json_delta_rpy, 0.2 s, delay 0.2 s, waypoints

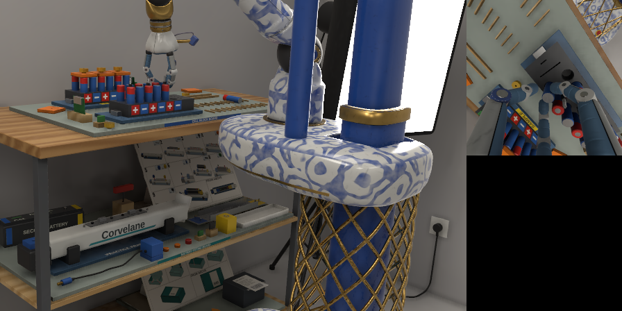R 472 80 961, 7 -18 -98, -35 92 -20, 24, tips 0 -20 146, 18 9 147, -18 9 146. Base. Camera -839 1209 1186, 65 -72 -24, -73 -68 5

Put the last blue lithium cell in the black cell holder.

{"arm": {"position": {"x": 0.0, "y": 0.0, "z": 20.0}, "grip": 0.19, "thumb": {"thumb_x": 0.0, "thumb_y": -0.7, "thumb_z": 0.3}, "index": {"index_x": 0.8, "index_y": 1.0, "index_z": -0.1}, "middle": {"middle_x": -0.8, "middle_y": 1.4, "middle_z": -0.1}}, "base": {"forward": 0.6, "left": -0.3, "turn_left": 0.0}}
